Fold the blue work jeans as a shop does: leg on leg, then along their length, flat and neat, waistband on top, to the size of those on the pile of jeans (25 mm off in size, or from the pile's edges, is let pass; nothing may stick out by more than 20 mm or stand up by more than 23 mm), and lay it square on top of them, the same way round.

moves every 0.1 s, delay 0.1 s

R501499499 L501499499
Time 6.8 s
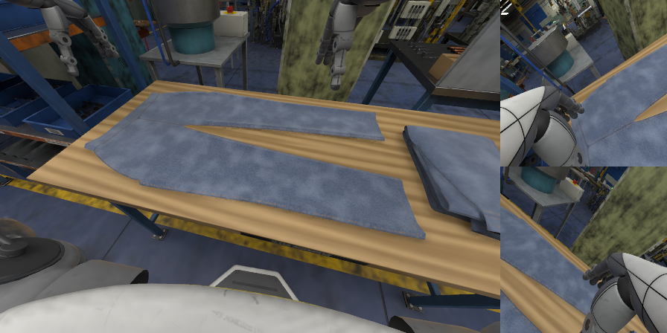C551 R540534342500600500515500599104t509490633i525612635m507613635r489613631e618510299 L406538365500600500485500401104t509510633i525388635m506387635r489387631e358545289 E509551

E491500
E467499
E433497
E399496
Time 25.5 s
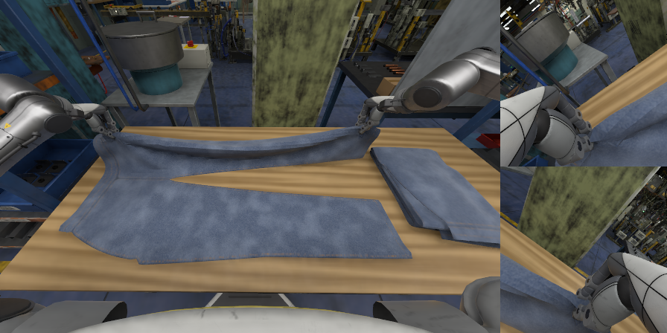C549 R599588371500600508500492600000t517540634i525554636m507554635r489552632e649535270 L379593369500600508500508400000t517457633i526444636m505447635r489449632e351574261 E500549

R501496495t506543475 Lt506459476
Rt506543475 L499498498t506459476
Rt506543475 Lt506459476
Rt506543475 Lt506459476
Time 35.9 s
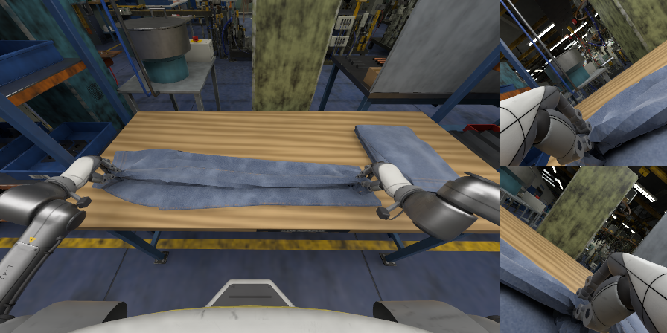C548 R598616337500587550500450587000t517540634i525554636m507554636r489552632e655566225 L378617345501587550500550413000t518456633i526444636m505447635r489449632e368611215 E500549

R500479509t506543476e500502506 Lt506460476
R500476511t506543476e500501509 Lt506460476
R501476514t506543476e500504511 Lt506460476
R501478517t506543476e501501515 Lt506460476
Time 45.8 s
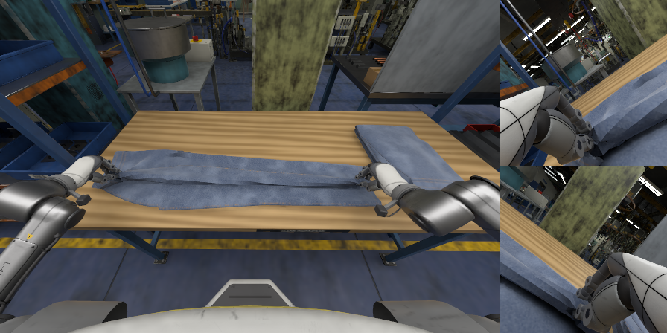C548 R598619338500589545500455589000t517540634i525554636m507554636r489552632e649586221 L378618345500590545500545410000t518455633i526444636m505447635r489449632e366608216 E500549

R500503499491500500500t506543476 L500504500490500500500t506460477
R500504498491500500500t506543476 L500504500491500500500t506460477
R500504498490500500500t506543475 L500505500491500500500t506460476
R500503498490500500500t506543475 L500505499491500500500t505460476
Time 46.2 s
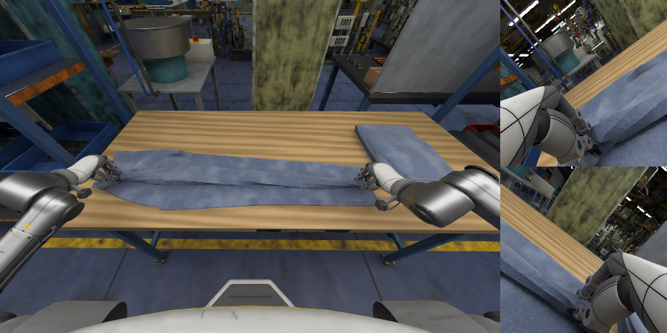C548 R598621337500594533500467594000t517540634i525554636m507554636r489552632e652580227 L378620345500594533500533406000t518455633i526444636m505447635r489449632e361603221 E500549

R501502498491500500500t506543476 L500504499491500500500t505460476
R500503498493500500500t506543476 L500503500492500500500t505460476
R500501498495500500500t506543476 L499503499494500500500t505460476
R500501499496500500500t506543475 L499501499496500500500t505460476
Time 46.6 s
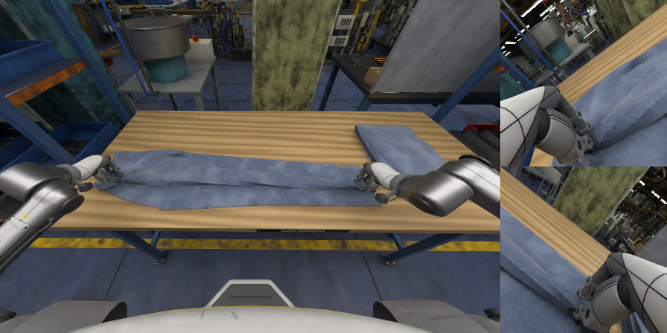C548 R598623336500598521500479598000t517540634i525554636m507554636r489552632e654575232 L379623344500598521500521402000t518455633i526444636m505447635r489449632e357597225 E500549

Rt506543475 L500501499t505460476
Rt506543475 Lt505460476
Rt506543476 Lt505460476
R500499498t506543476 Lt505460476
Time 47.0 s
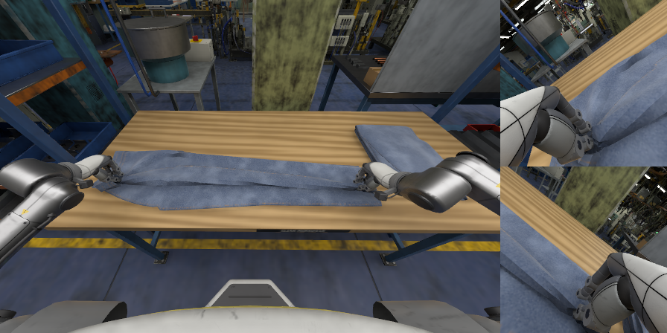C548 R598623336500598518500482598000t517540634i525554636m507554636r489552632e654574234 L378623344500598517501517402000t518455633i526444636m505447635r489449632e356596227 E500549

Rt506542477i492473486 Lt505461477r500499500
R500500498t503531485i495483491m499493495r500505500 L500500498t503472486i494520491m501506496r500494500
R500500498t500509496i499502499m500507499r500512500 L500500497t500495496i498499498m501493499r500484502
R500499497t499493500i500516500m500514500r500516501 L500499497t498512501i500487499m501486500r500483500
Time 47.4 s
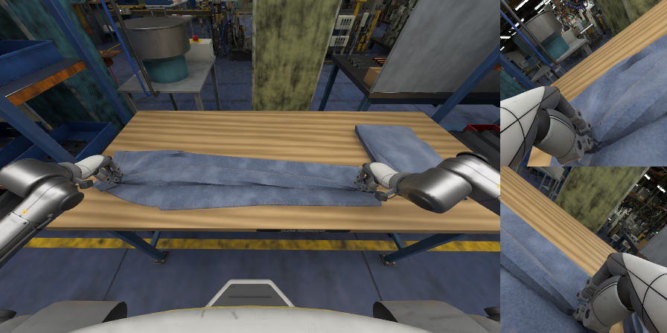C548 R598623335500598518500482598000t517540634i525553635m507554635r489554632e654574234 L378623344500598517500517402000t518455633i526443637m506445635r489445632e356596227 E500549

R501499497t498489500i500518499m500516500r500510499 L500499497t497517502i499485500m500483501r500490499
R500499497t498486501i499516498m500514500r500509499 L500499497t497518502i499487498m500486501r500493499
R500499497t499494501i499506500m500506500 Lt499508501i499495500m500495501
Ri500500501m500501501 Li500501499
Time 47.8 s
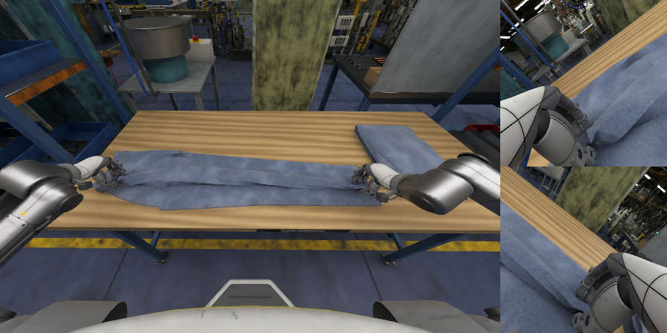C548 R598623335500598518500482598027t515529634i525573634m507572635r489569631e654574233 L379623343500598517500517402028t515471634i525427635m507427635r489430632e356596226 E500549

Rt500501500 L500499499t500499500m500502500
Rt500501500m500499500
Lt500499500
Lt500499500
R500500497498500500500 L500500497498500500500t500497499m500501499r500503500
R500500495495500500500 L500500495496500500500t501493498i499503499m500503499r500505500
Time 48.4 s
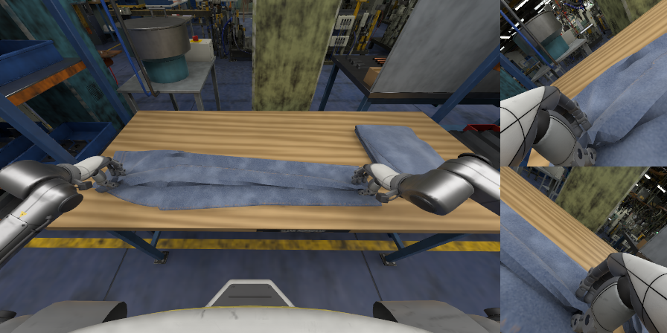C548 R599623334500598518500482598026t515530634i525571636m507571635r489572631e654574233 L379623343500598517500517402026t515471634i525429635m507429635r489428632e356596226 E500549

R500500493494500500500 L500500492494500500500t501491498i499504499m500503499
R500500490493500500500 L500500490493500500500t500491498i499505499
R500500487494500500500 L500499487494500500500t500495499
R500499485 L500499484496500500500t499499500i500501500m500501500r500501500
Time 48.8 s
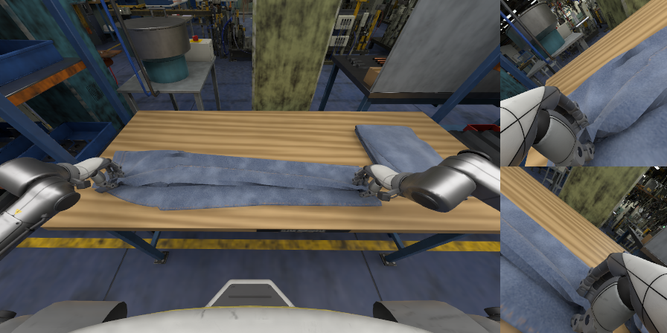C548 R599624332500599510500490599026t515530634i525571636m507572635r489572631e655570234 L379624340500600510500510400014t517462632i524432634m507431634r489433632e354592226 E500549

R500500483497500501500 L500499483497500500500t499502501r500502500
R501499483 L500499483t499503501i500499500
R500499483497500500500e501494490 L500500483498500500500t499503501i500500501m500500501r500502500
R500499483e500494490 L500500483497500500500t499503501i500499501
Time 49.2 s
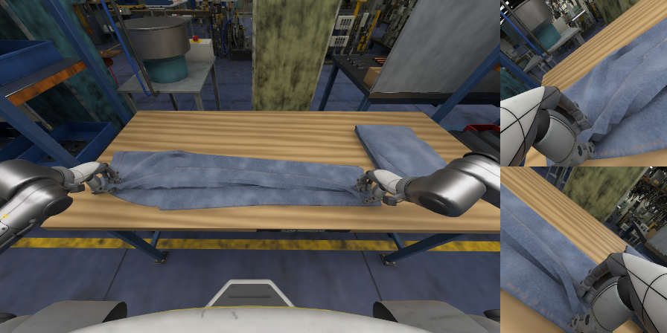C548 R599624325500600506500494600026t515530634i525571636m507572635r489572631e656566231 L379624334500600506501506400014t517462633i524432634m506432634r489435632e353589222 E500549

R500500484497500500500 L500499484497500500500
R500500484497500500500 L500499484497500500500t499505501i500498500m500498500r500493500
R500497486 L500496485t499505501m500497500r500492500
R500494487498500500500 L500493487498500500500
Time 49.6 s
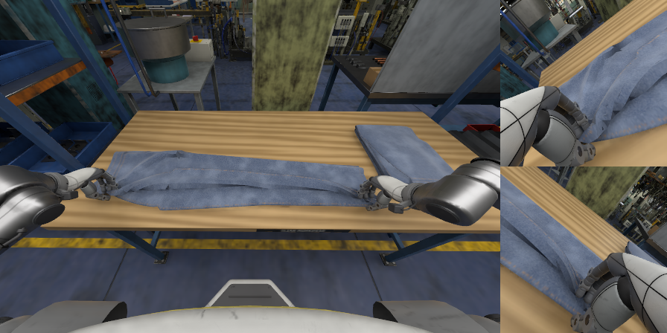C548 R598624320500600502500498600026t515530634i525571636m507572635r489572631e656563227 L379624328500600502500502400017t516465634i524431635m507432635r489436632e353587217 E500549

R500490490 L500489489
R500486493 L500487492
R501484494 L500485493
R501484494 L501485493
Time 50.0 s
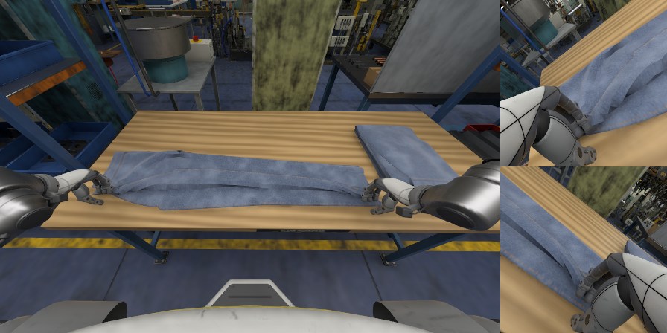C548 R598621315500600500500500600026t515530634i525571636m507572635r489572631e656558224 L378621323500600500501500400024t515469635i524429635m507429635r489428632e353583214 E500549

R500486494 L500486493
R500488495 L500488493
R500491496 L500490495
R500493497 L500493497
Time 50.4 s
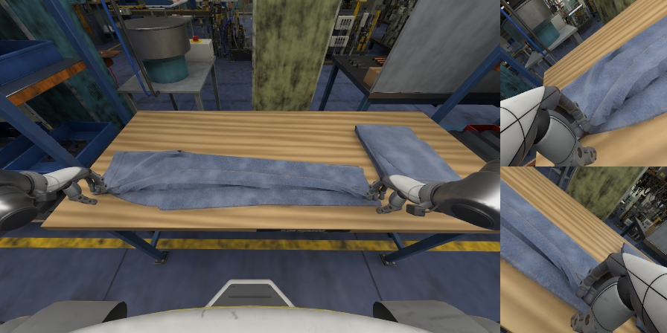C548 R599614313500600500500500600026t515530634i525571636m507572635r489572631e656555222 L379614320500600500501500400024t515469635i524429635m507429635r489428632e352580212 E500549

L500496498
hold
hold
hold
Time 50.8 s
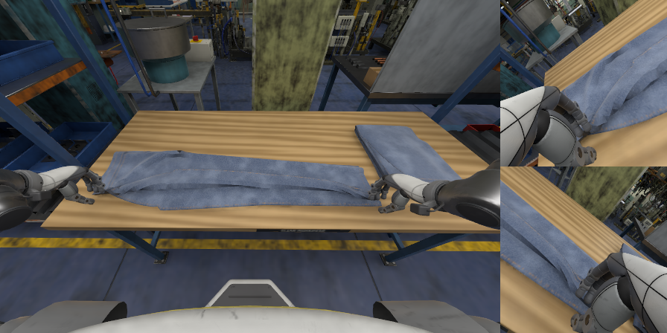C548 R599613312500600500500500600026t515530634i525571636m507572635r489572631e656555221 L379613320500600500501500400024t515469635i524429635m507429635r489428632e352580212 E500549

hold
hold
R501500499
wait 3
B495500500
B483500500
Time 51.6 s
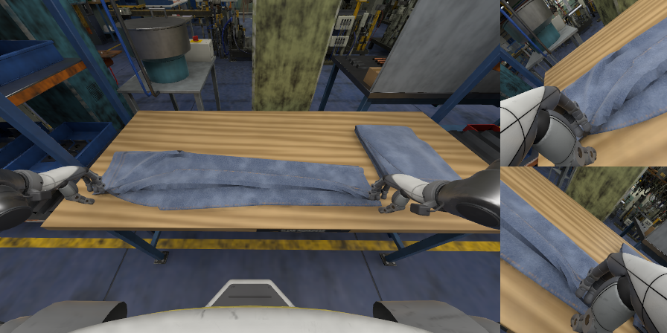C548 R599613312500600500500500600026t515530634i525571636m507572635r489572631e656555221 L379613320500600500501500400024t515469635i524429635m507429635r489428632e352579212 E500549

B467500500
B456500500
B453500500
B460500500
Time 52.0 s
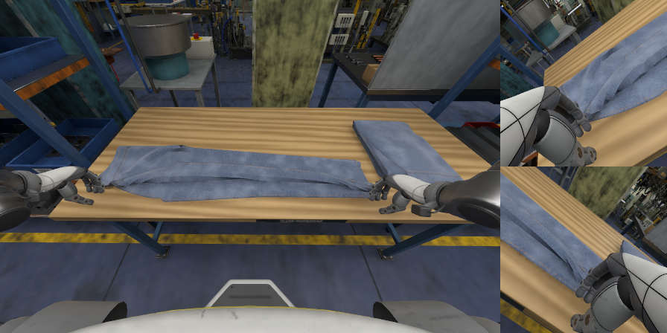C549 R599613311500600500500500600026t515530634i525571636m507572635r489572631e656555219 L379613319500600500501500400024t515469635i524429635m507429635r489428632e352579210 E500549

B475500500
hold
hold
hold
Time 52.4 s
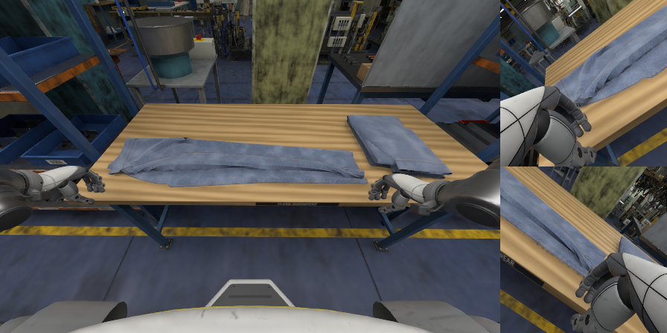C548 R599613313500600501500499600026t515530634i525571636m507572635r489572631e656555223 L379612320500600501501501400024t515470635i524429635m507429635r489428632e352580214 E500549

hold
R500498496
hold
hold
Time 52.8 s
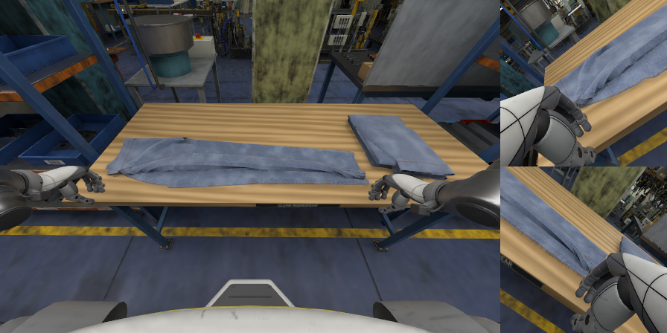C548 R599613312500600500500500600026t515530634i525571636m507572635r489572631e656555221 L379613320500600500501500400024t515470635i524429635m507429635r489428632e352579212 E500549

hold
R495499503499500500500t500497500i500503500m500503500r500503500 L504499503499500500500t500503500i500497500m500498500r500498500
R489499508t499493500i500507500m500507500r500507500 L509499507t499506499i500494500m500494500r500494500
R482498514498500500500t498491500i500510500m500509500r500510500 L515499514498501500500t499509499i500491500m500491500r500491500
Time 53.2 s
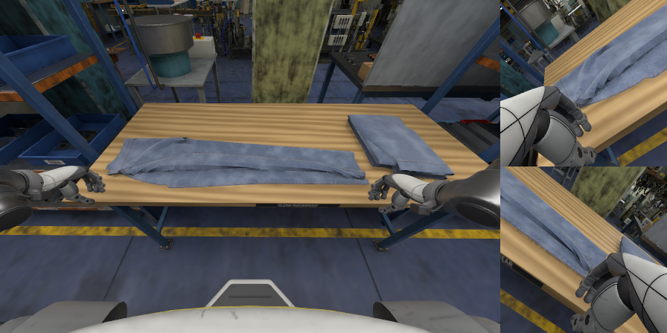C548 R598613313500600500500500600027t515529634i525572636m507572635r489573631e656554223 L379613320500600500501500400025t515470635i524429635m507429635r489428632e351579213 E500549

R478498518497500500500t498490500i500511500m500510500r500511500e502495547 L519498518497501500500t498510500i500490500m500489500r500490500
R476497521496500500500t498489500i500510500m500511500r500511500e499517548 L521498521496501500500t498511500i500489500m500489500r500490500
R474498522496500501500t498489500i500510500m500511500r500510500e496535550 L523497522496501500500t498511500i500489500m500489500r500489500
R472497523496500501500t499491500i500509500m500509500r500508500e491541553 L525497522496502500500t498510500i500490500m500490500r500490500
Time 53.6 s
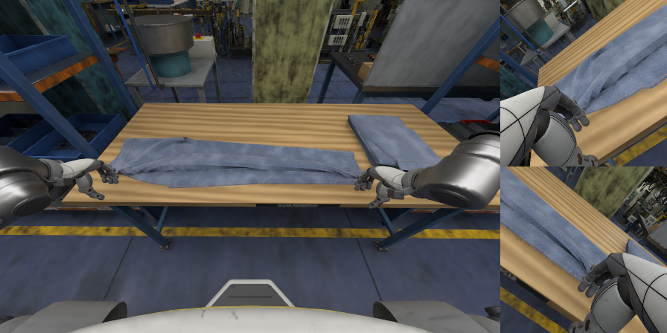C548 R591613318500600496500504600048t513519634i525583636m507583635r489584631e657553240 L385613326500600496500496400046t514480634i524418635m507418635r489417632e349575225 E500549

R468497525496499500500e483544560 L528497524496502500500m500494500
R465496528496499500500 L529497527496501500500
R463497529495499500500 L530497529496501499500
R463497530495500500500 L531497529495502499500
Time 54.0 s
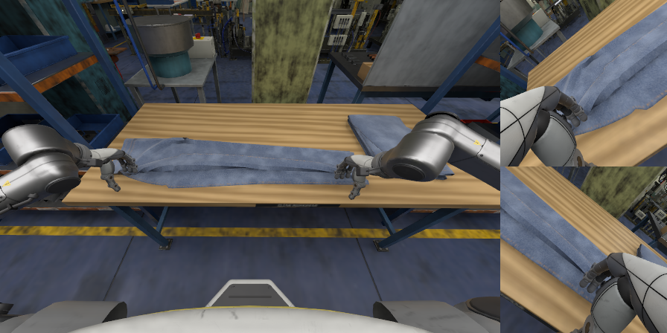C548 R577612330500599489500511599069t512509634i525594636m507593635r489594631e651570264 L397612337498599488498488401069t512491634i524407635m507407635r489406632e347572244 E500549

R464497529496500500500 L531497529495502499500
R464497529496500500500 L532497529496502500500
R465497528495500500500 L532496528496502500500
R464497529495500500500e463510545 L532496528496502500500
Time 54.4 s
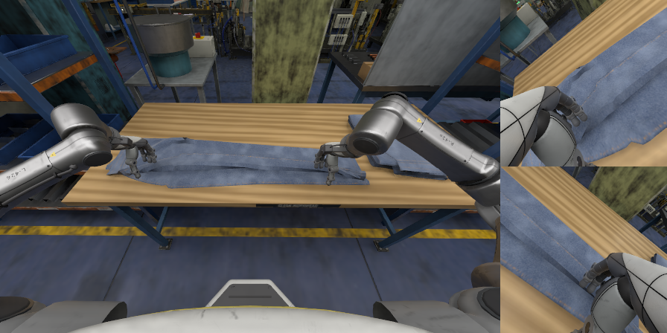C549 R562611342500598481500519598069t512508634i525594636m507594635r489594631e638578287 L410611349498598481495481402069t512492634i524407635m507407635r489406632e354576266 E500549

R464497529496500501500e461508541 L531497528495501500500
R464497529496500501500e463499538 L531497529495501500500
R465497528496500500500 L531497529496502500500
R465497529496500500500 L532497528496502500500
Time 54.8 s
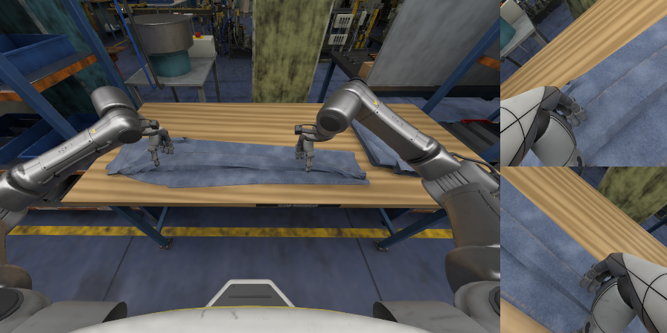C549 R547610353500596473500527596069t512508634i525594636m507594635r489594631e622580305 L423610360498596473494473404069t512492634i524407635m507407635r489406632e364580286 E500549

R465498529496500500500e465485531 L531497528496502500500
R469500527496500501500e468485526 L528500527496501500500
R479508524 L517509523
R490516519500500501500 L507517517
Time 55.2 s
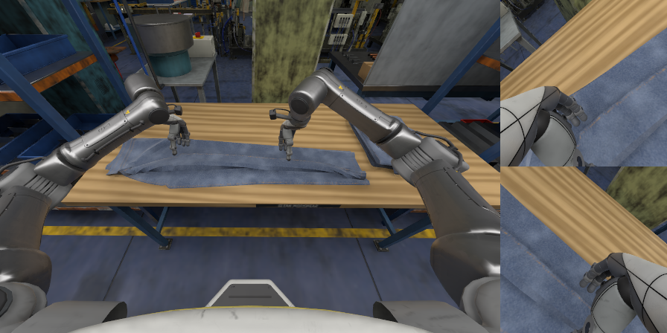C549 R533610365501594466500534594069t512508634i525594636m507594635r489594631e607575318 L435610372497594466491466406069t512492634i524407635m507407635r489406632e377580302 E500549

R498517513 L501517511
R501513508 L500512507
R502507504 L500506503
hold
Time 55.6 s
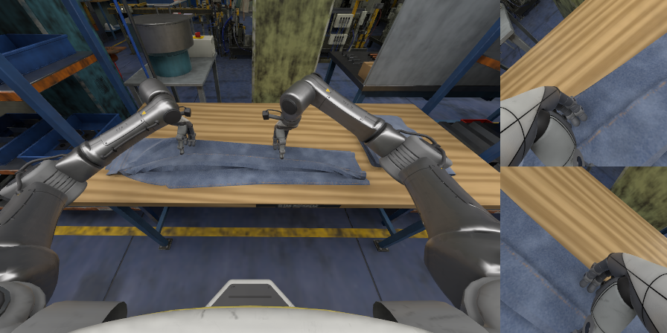C549 R530616372500594465500535594069t512508634i525594636m507594635r489594631e603576319 L437616378497594466491465407069t512492634i524407635m507407635r489406632e381583305 E500549

hold
hold
R500500497 L500500498
R500502496 L500502497
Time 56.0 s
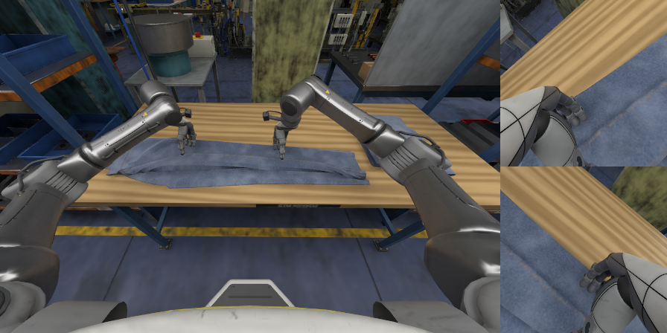C549 R530617372500594466500534594069t512508634i525594636m507594635r489594631e603577319 L437617378497594466491466406069t512492634i524407635m507407635r489406632e381583305 E500549

R501504495 L500505496
R501506494 L501507494
R501507492 L501508493
R500508491 L501507492
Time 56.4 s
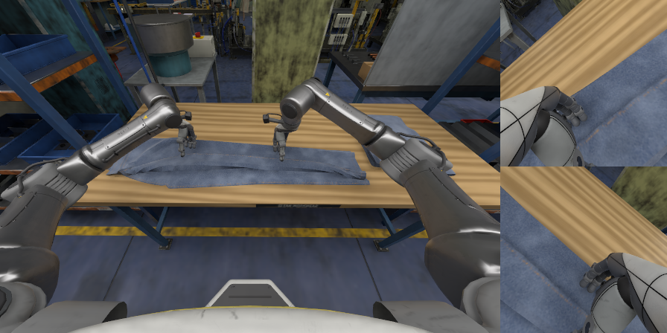C549 R530619371500594466500534594069t512508634i525594636m507594635r489594631e604578318 L437619377497594466491466406069t512492634i524407635m507407635r489406632e381584304 E500549

R500505490 L500504489
R500503489 L500501487
R501500487 L500499486
R501500487 L501499486
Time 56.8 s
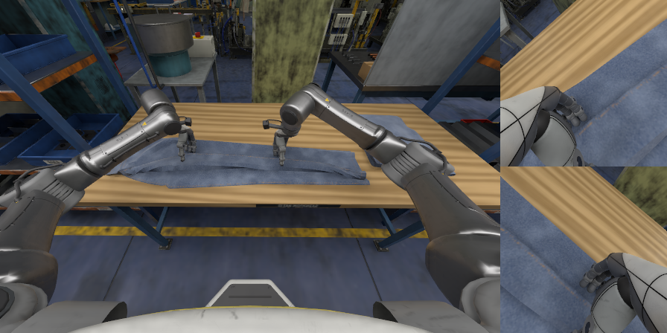C549 R530621367500594466500534594069t512508634i525594636m507594635r489594631e605580317 L437621373497594466491466406069t512492634i524407635m507407635r489406632e379586301 E500549

R501499487 L500499486
R500499487e502505497 L500499486
R500499487e501505497 L500499486
R500499487e501504498 L501499486
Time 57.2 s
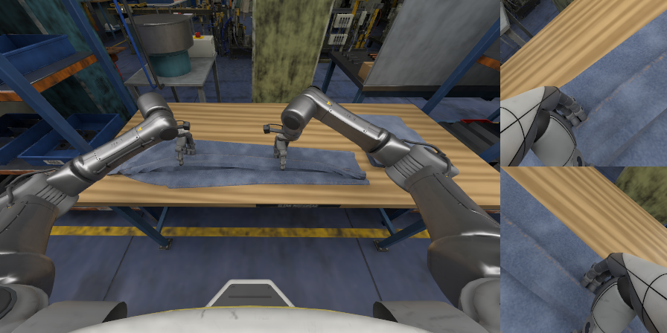C549 R530621362500594466500534594069t512508634i525594636m507594635r489594631e607581316 L437621368497594467491466406069t512492634i524406635m507407635r489406632e377587298 E500549

R501499487 L501499486
R501500487 L500499486
R500499487 L500499486
R500499487 L501499486
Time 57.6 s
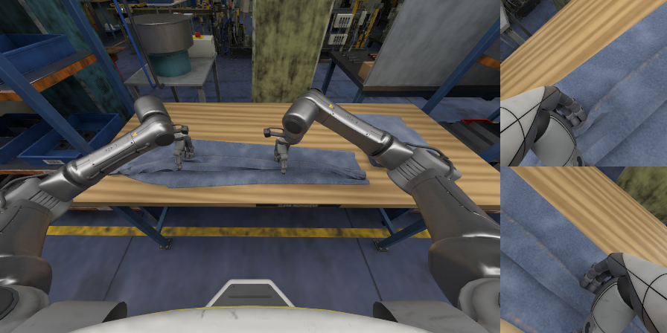C549 R530621357500594466500534594069t512508634i525594636m507594635r489594631e609581314 L437621362497594467491466406069t512492634i524406635m507407635r489406632e374587295 E500549

R500499487 L501499486
R500499487 L500499487
R500499488 L500499488
R501499489 L500499489
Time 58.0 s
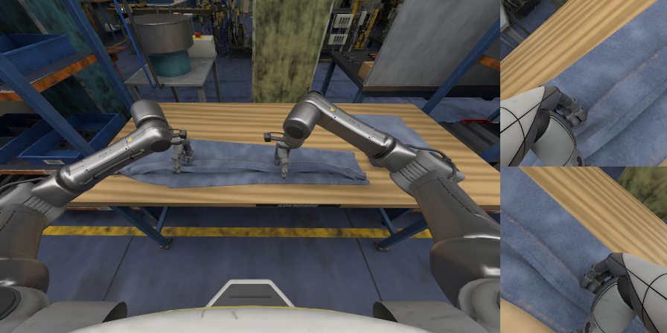C549 R530621352500594466500534594069t512508634i525594636m507594635r489594631e610582313 L437621357497594467491466406069t512492634i524406635m507407635r489406632e372588292 E500549

R501500492 L501499491
R500499494 L501499494
L500499496
R500499498 L500499498
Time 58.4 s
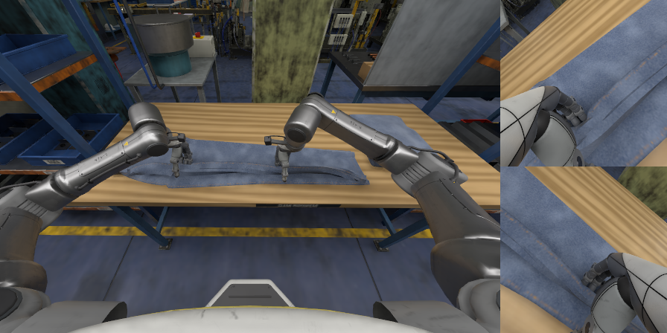C549 R530621349500594466500534594069t512508634i525594636m507594635r489594631e611582313 L437621354497594466491466406069t512492634i524406635m507407635r489406632e371588291 E500549

hold
hold
hold
hold
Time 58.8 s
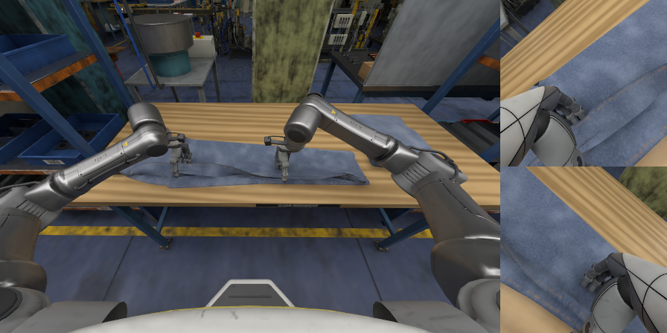C549 R530621349500594466500534594069t512508634i525594636m507594635r489594631e611582313 L437621354497594466491466406069t512492634i524406635m507407635r489406632e371588290 E500549

hold
hold
hold
hold
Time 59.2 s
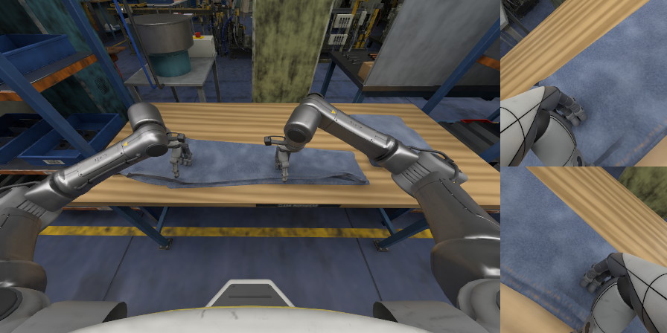C549 R530621349500594466500534594069t512508634i525594636m507594635r489594631e611582313 L437621354497594466491466406069t512492634i524406635m507407635r489406632e371588290 E500549

hold
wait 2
R501493500501500500500 L500494499501500500500
R502486500503500500500 L500488500503500500500
R504477500506500500500 L500479500505500499500
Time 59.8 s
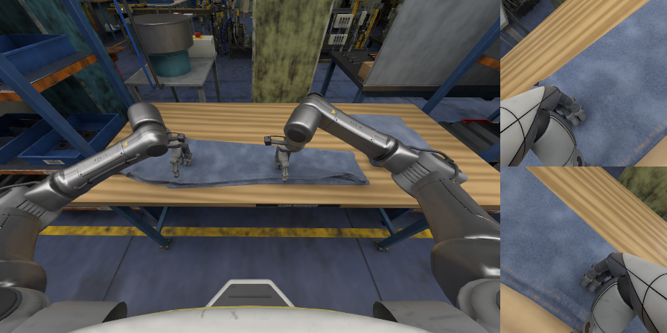C549 R530620349500594466500534594069t512508634i525594636m507594635r489594631e611582313 L437620354497594466491466406069t512492634i524406635m507407635r489406632e371588290 E500549

R507473500508500500500e509476502 L498475500506500499500
R520478502507499500500e521475493 L487477500506500500500
R533486503505498500500 L475484501506500500500
R542492503503497500500 L466489500505500500500
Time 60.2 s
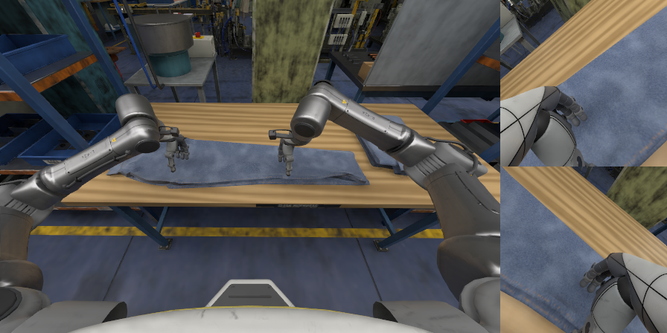C549 R534611350500597476499524597069t512508634i525594636m507594635r489594631e616574312 L435612354498597474491474404069t512492634i524406635m507407635r489406632e368584289 E500549

R543492503503497501500 L464491500504500499500
R542492503504498501500 L463492500504500499500
R542492503504498500500 L463492500504500500500
R542492503504498500500 L463492500504500500500
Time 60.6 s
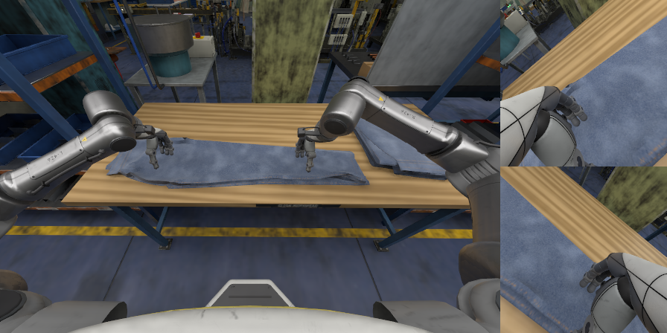C549 R551608352500598481496519598069t512508634i525594636m507594635r489594631e631568300 L420609355499598480491480402069t512492634i524406635m507407635r489406632e359579278 E500549

R542492504504498500500e527489467 L463492500504500500500
R543492504504497500500e525489466 L463492500504500500500
R542492503504497500500e521490467 L463492500504500500500
R542492503504498501500e519487467 L463492501504500500500
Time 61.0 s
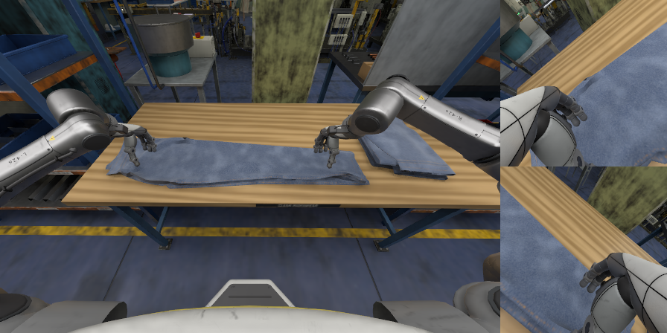C549 R566605354501599486493514599069t512508634i525594636m507594635r489594631e642563287 L407606356499599485490485402069t512492634i524406635m507407635r489406632e353574267 E500549

R542492503504498501500e517487467 L463492500504500500500
R542492503504498500500e515485469 L463492500504500500500e493493479
R542493503504498500500 L463492500504499500500
R542493503504498500500 L464493500504499500500
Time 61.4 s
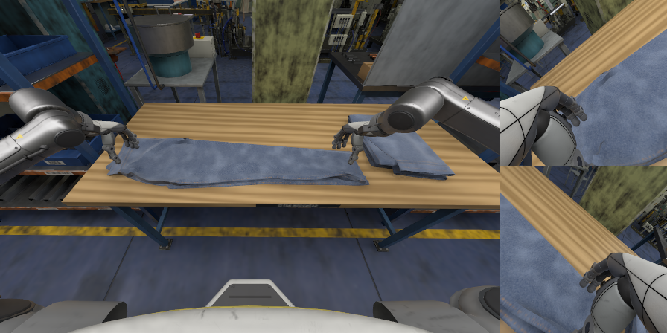C549 R584603356500600491489509599069t512508634i525594636m507594635r489594631e649557273 L392603357500600491490491401069t512492634i524406635m507407635r489406632e349569258 E500549

R542492504504498501500 L464492500504500500500
R538493503504498500500 L467492500504500500500
R533494502503498500500 L471493500503500500500
R525496502503499500500 L477495500503500501500
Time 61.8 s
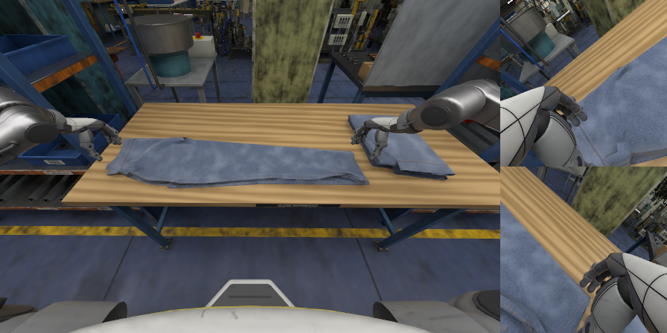C548 R602599358500600497485503599069t512508634i525594636m507594635r489594631e653550261 L375600358500600497490497401069t512492634i524406635m507407635r489406632e347566251 E500549

R518497501 L484497500
R510498500501500500500 L492498499
hold
hold
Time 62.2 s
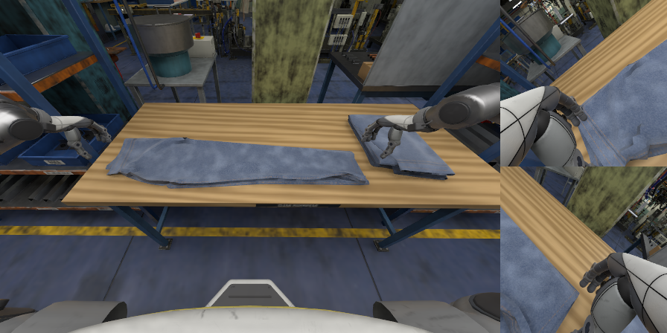C548 R610598359500600500484500599069t512508634i525594636m507594635r489594631e654548257 L368598358500600500490500400069t512492634i524406635m507407635r489406632e347565248 E500549

hold
R497501498t500501500i500498500m500496500r500496500 L502501500t501496500i500504500m500504500r500503500
R494504497500501500500t501505500i500494500m500493500r500493500 L505504500500501500500t501493500i500507500m500507500r500506500
R491507497500502500500t501508500i500491500m500490500r500490500 L508508501500503500500t502490500i500510500m500510500r500509500
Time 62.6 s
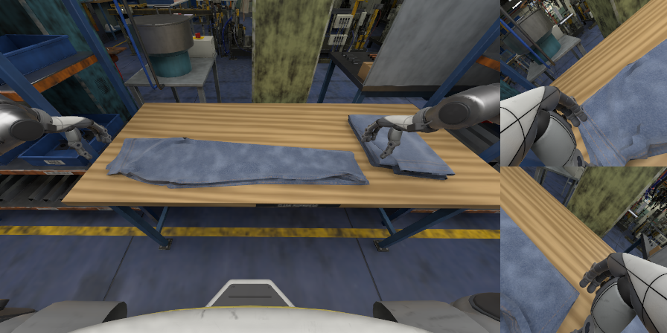C548 R610598359500600500484500599067t512509634i525593636m507592635r489592631e654548257 L368599359500600500490500400065t512490634i524409635m507409635r489408632e347565249 E500549

R488509496500503500500t502509500i500490500m500490500r500489500 L511511501500504500500t502490500i500511500m500510500r500510500
R485510495500504500500t502509500i500489500m500489500r500489500 L513514502501504500500t502490500i500511500m500511500r500511500
R484511495500505500500t502510500i500489500m500489500r500489500 L514515502501504499500t502490500i500511500m500511500r500511500
R483512495500505500500t502510500i500489500m500489500r500489500 L515516502500505499500t502491500i500510500m500511500r500511499
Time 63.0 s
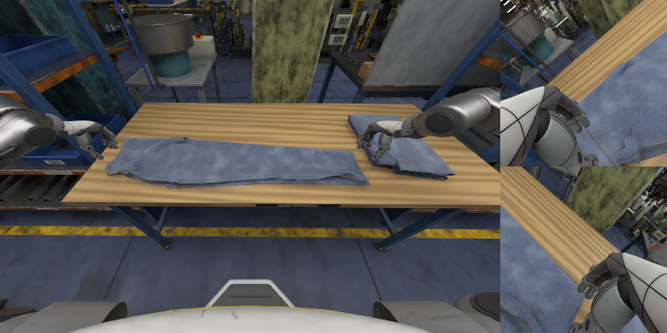C548 R604603357500600500489500599043t513520634i525580636m507578635r489578631e654550258 L373604359500600500485500401039t514477634i524423635m507422635r489421632e348568250 E500549

R482513495500504500500t502510500i500489500m500495500r500494500 L515516502500505500500t502490500m500505500r500506499
R483513495500504500500t502510500i500493500m500495500r500496500 L516517502500505500500t501495500i500505500m500505500r500506500
R483513495500505500500t501504500i500495500m500496500r500497500 L516517502500505500500t501497500i500504500m500504500r500504500
R484513495500504500500t501504500 L514516502501505500500t500500499i500501500m500501500r500504500
